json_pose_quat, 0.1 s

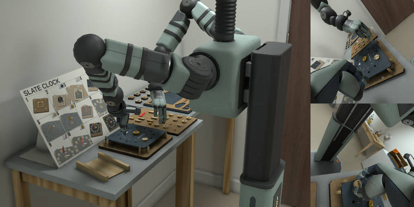R 329 -92 91, -1 -1 -100, -57 82 0, 16, tips 12 23 104, 20 51 105, 5 53 105, -8 35 50. L 386 93 96, 1 0 -100, -35 94 0, 0, tips 18 -37 67, 15 -40 104, 5 -36 62, -8 -34 55. Base. Camera -424 1337 741, 45 -83 -34, -88 -48 0
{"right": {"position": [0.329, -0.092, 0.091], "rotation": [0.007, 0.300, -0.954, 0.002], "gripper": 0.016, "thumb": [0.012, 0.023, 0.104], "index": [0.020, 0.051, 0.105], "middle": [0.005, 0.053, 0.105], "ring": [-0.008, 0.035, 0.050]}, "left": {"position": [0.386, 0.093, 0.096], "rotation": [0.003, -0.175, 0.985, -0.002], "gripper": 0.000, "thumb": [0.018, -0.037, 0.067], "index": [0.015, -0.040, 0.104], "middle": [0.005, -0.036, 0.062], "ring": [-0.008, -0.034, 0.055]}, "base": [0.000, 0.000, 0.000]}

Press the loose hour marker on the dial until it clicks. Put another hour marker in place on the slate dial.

{"right": {"position": [0.333, -0.045, 0.087], "rotation": [0.005, 0.300, -0.954, -0.001], "gripper": 0.001, "thumb": [0.013, 0.029, 0.103], "index": [0.019, 0.048, 0.104], "middle": [0.005, 0.050, 0.104]}, "left": {"position": [0.394, 0.111, 0.096], "rotation": [0.004, -0.175, 0.985, 0.000], "ring": [-0.008, -0.034, 0.056]}}
